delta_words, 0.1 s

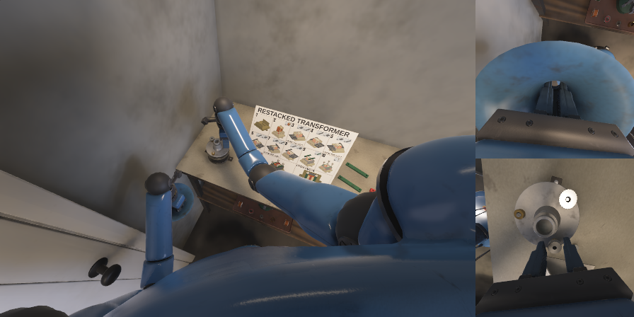R -55 696 541, 0 100 0, -3 0 100, 33. L -249 745 240, 0 100 0, 92 0 -40, 13. Base. Head -17 57. Camera 798, 0 84 54, 100 0 0

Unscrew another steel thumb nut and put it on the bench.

R right 0 close 33 L right 0 open 5 B500500500
